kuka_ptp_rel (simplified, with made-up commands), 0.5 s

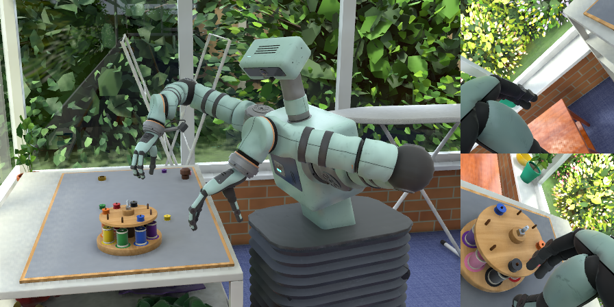R joints 105 80 -74 124 103 -67 55, 506 -138 176, -1 -1 -100, 80 60 -1, 29, tips 13 18 104, 20 61 106, 5 60 105. L joints -25 103 59 125 111 -82 66, 454 362 210, 0 0 -100, -100 0 0, 81, tips 13 10 103, 18 -89 104, 3 -90 105. Torso joints 141. Base. Camera 777 1380 634, -32 -91 -25, -94 33 0

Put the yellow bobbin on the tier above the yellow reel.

R: PTP_REL {A1 0.10, A2 -1.16, A3 -0.22, A4 -0.67, A5 -0.61, A6 -0.21, A7 0.55}
R: GRIP(29.7)
L: PTP_REL {A1 -0.27, A2 0.08, A3 -0.76, A4 -0.99, A5 -0.30, A6 1.14, A7 -1.33}
SET_base({forward -17.7, left -20.2, turn_left -5.79})
